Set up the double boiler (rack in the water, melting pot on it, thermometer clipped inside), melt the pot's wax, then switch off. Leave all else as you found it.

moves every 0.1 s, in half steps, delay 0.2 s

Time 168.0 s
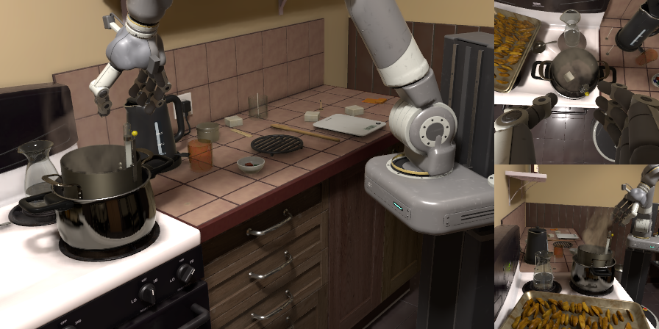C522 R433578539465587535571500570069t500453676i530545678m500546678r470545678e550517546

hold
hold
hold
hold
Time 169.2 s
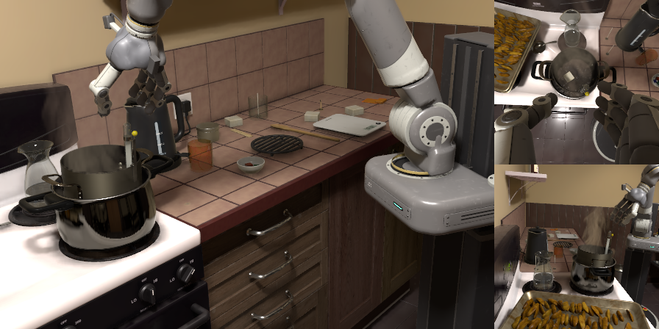C522 R433578539465587535571500570069t500453676i530545678m500546678r470545678e550517546

hold
hold
hold
hold
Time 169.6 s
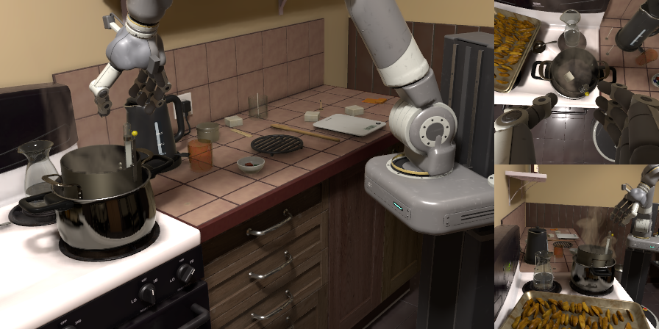C522 R433578539465587535571500570069t500453676i530545678m500546678r470545678e550517546

hold
hold
hold
hold
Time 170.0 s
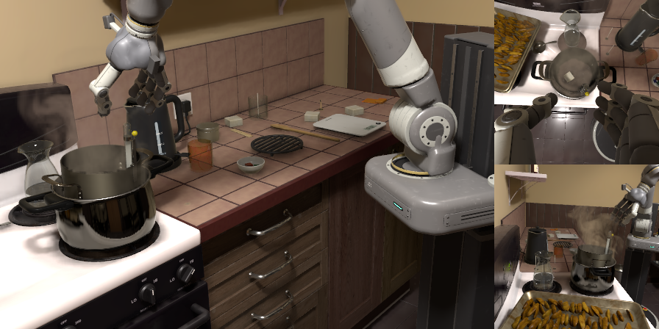C522 R433578539465587535571500570069t500453676i530545678m500546678r470545678e550517546

hold
hold
hold
hold
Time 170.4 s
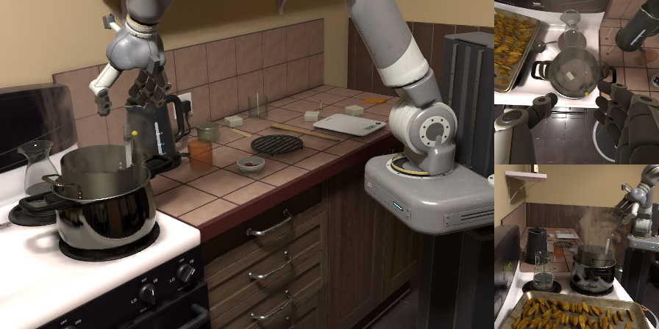C522 R433578539465587535571500570069t500453676i530545678m500546678r470545678e550517546

hold
hold
hold
hold
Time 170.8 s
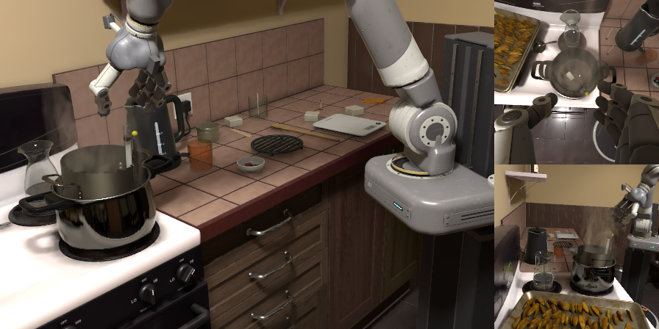C522 R433578539465587535571500570069t500453676i530545678m500546678r470545678e550517546

hold
hold
hold
hold
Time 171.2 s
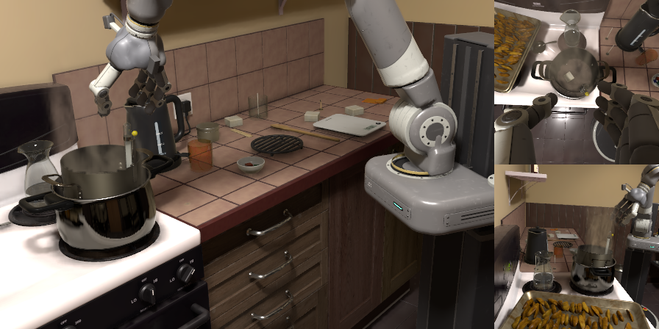C522 R433578539465587535571500570069t500453676i530545678m500546678r470545678e550517546

hold
hold
hold
hold
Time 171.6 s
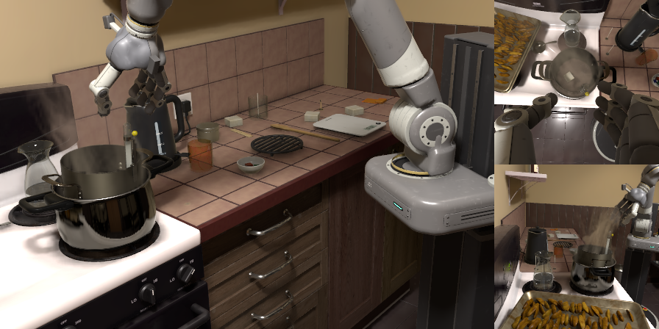C522 R433578539465587535571500570069t500453676i530545678m500546678r470545678e550517546

hold
hold
hold
hold
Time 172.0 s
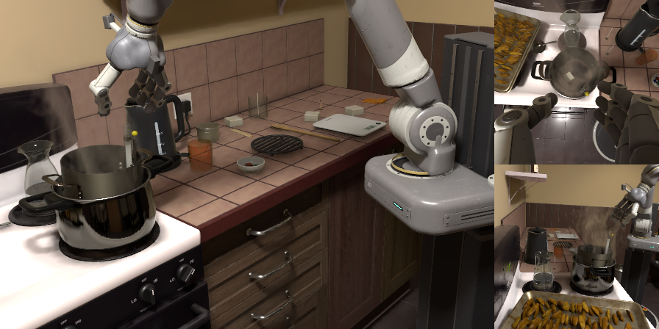C522 R433578539465587535571500570069t500453676i530545678m500546678r470545678e550517546

hold
hold
hold
hold
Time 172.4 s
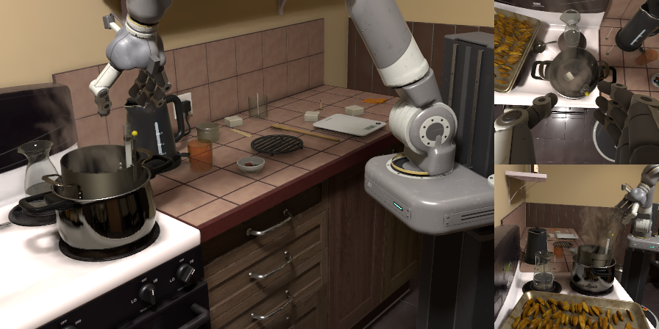C522 R433578539465587535571500570069t500453676i530545678m500546678r470545678e550517546

hold
hold
hold
hold
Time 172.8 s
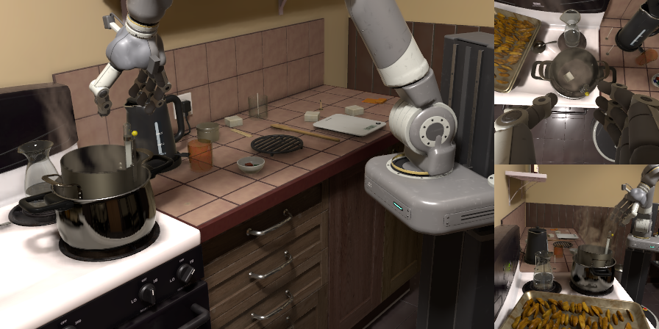C522 R433578539465587535571500570069t500453676i530545678m500546678r470545678e550517546

hold
hold
hold
hold
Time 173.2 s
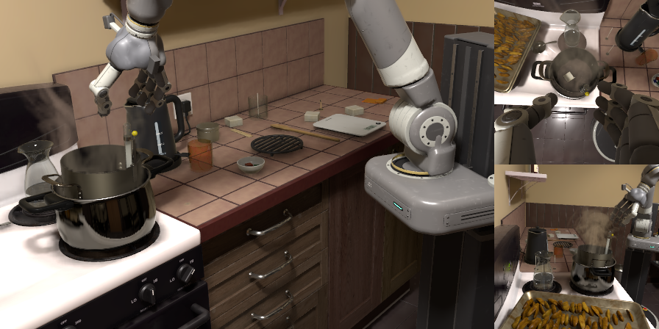C522 R433578539465587535571500570069t500453676i530545678m500546678r470545678e550517546

hold
hold
hold
hold
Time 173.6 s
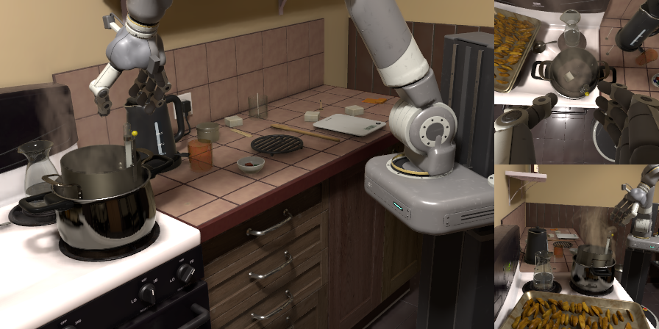C522 R433578539465587535571500570069t500453676i530545678m500546678r470545678e550517546

hold
hold
hold
hold
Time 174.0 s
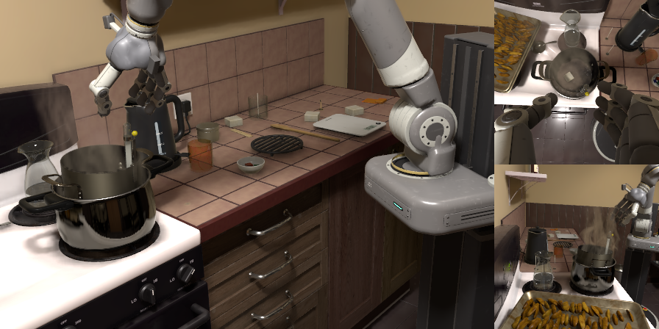C522 R433578539465587535571500570069t500453676i530545678m500546678r470545678e550517546

hold
hold
hold
hold
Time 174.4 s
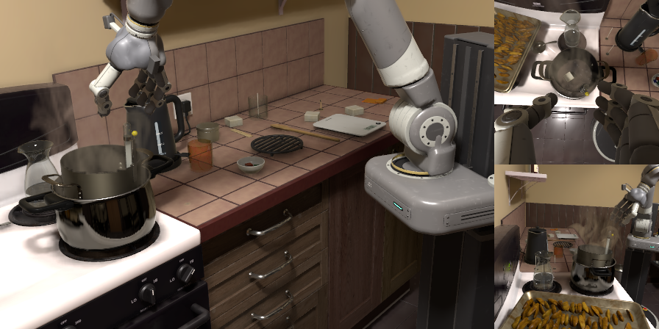C522 R433578539465587535571500570069t500453676i530545678m500546678r470545678e550517546

hold
hold
hold
hold
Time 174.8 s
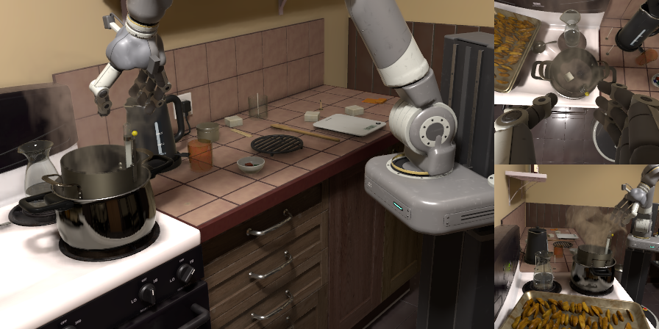C522 R433578539465587535571500570069t500453676i530545678m500546678r470545678e550517546

hold
hold
hold
hold
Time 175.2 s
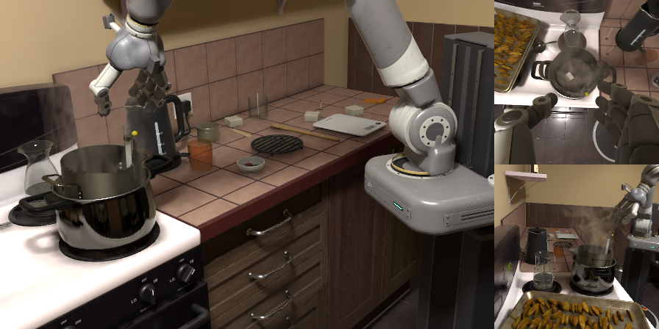C522 R433578539465587535571500570069t500453676i530545678m500546678r470545678e550517546

hold
hold
hold
hold
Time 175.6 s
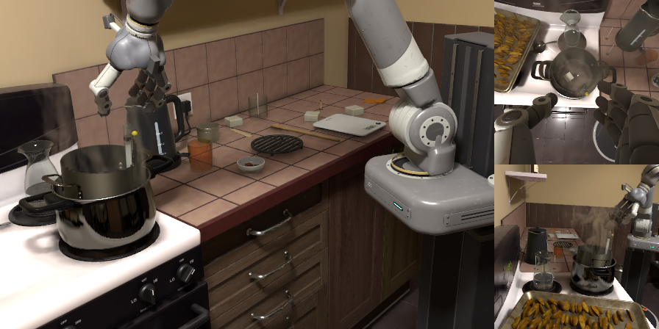C522 R433578539465587535571500570069t500453676i530545678m500546678r470545678e550517546

hold
hold
hold
hold
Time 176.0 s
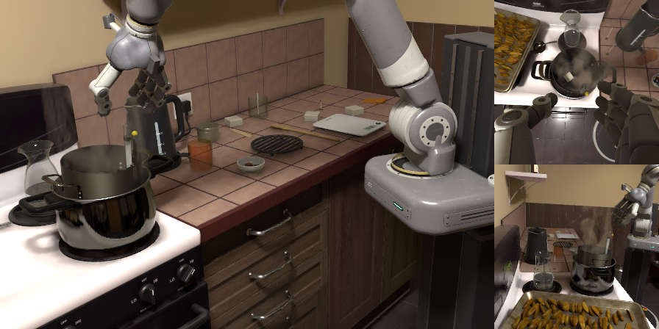C522 R433578539465587535571500570069t500453676i530545678m500546678r470545678e550517546

hold
hold
hold
hold
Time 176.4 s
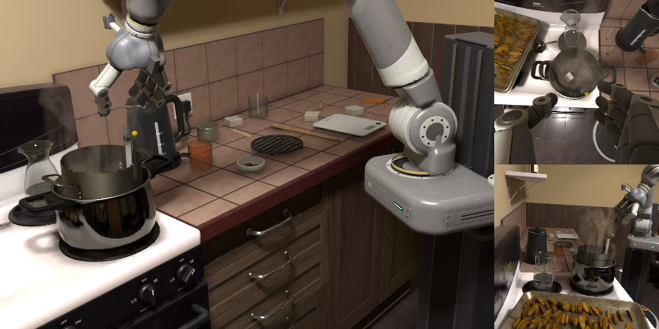C522 R433578539465587535571500570069t500453676i530545678m500546678r470545678e550517546

hold
hold
hold
hold
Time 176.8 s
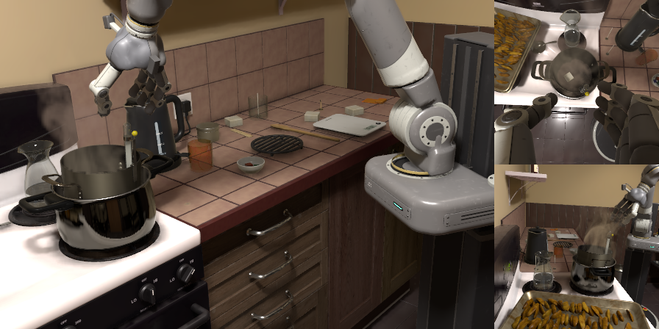C522 R433578539465587535571500570069t500453676i530545678m500546678r470545678e550517546

hold
hold
hold
hold
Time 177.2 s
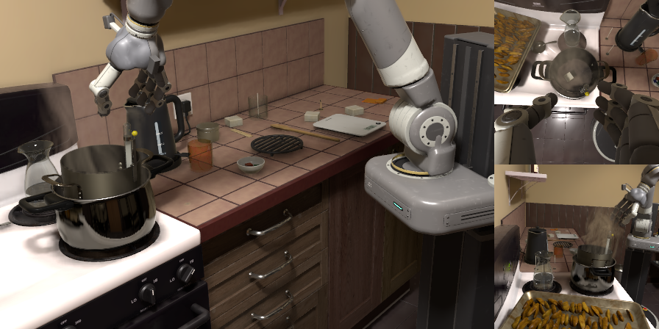C522 R433578539465587535571500570069t500453676i530545678m500546678r470545678e550517546

hold
hold
hold
hold
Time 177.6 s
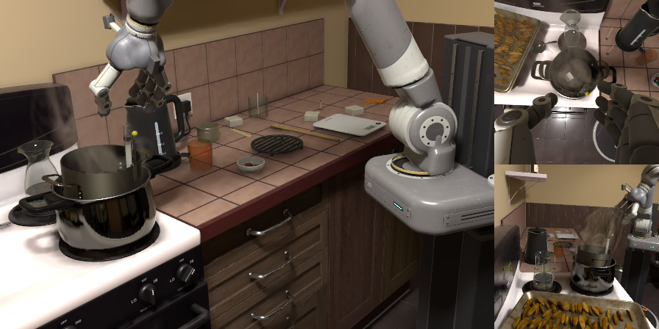C522 R433578539465587535571500570069t500453676i530545678m500546678r470545678e550517546

hold
hold
hold
hold
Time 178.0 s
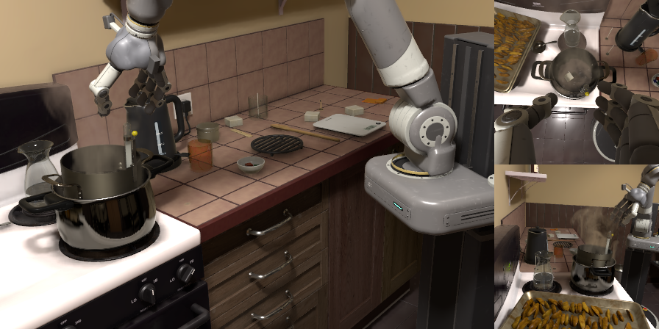C522 R433578539465587535571500570069t500453676i530545678m500546678r470545678e550517546

hold
hold
hold
hold
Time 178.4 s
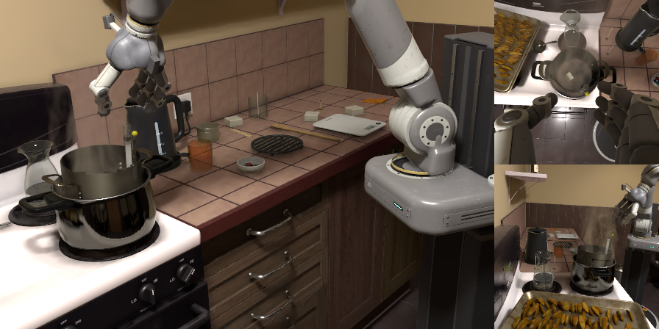C522 R433578539465587535571500570069t500453676i530545678m500546678r470545678e550517546

hold
hold
hold
hold
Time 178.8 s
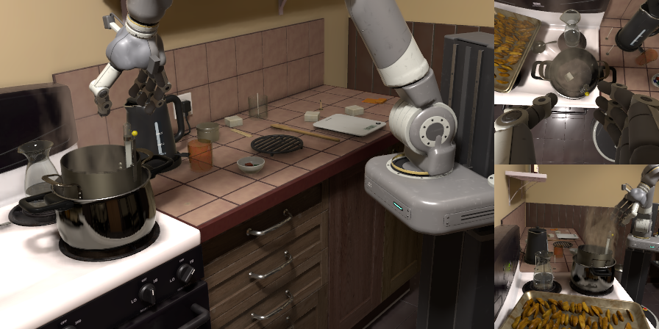C522 R433578539465587535571500570069t500453676i530545678m500546678r470545678e550517546

hold
hold
hold
hold
